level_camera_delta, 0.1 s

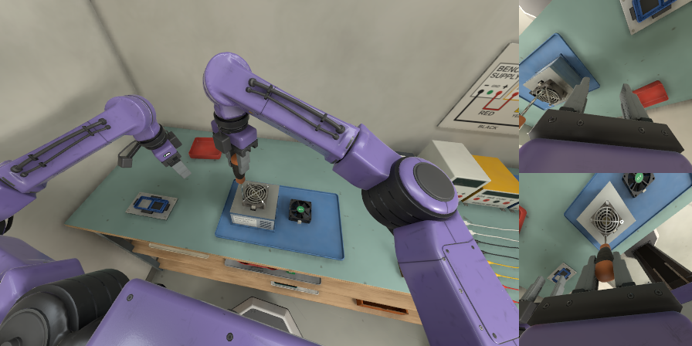R -54 354 327, 1 100 0, 75 -1 -66, 29. L -246 435 390, 16 98 13, -63 0 77, 56. Base. Head 16 50. Camera 647, 0 77 64, 100 0 0

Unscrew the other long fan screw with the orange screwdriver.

R499501499500414502490 B500500500
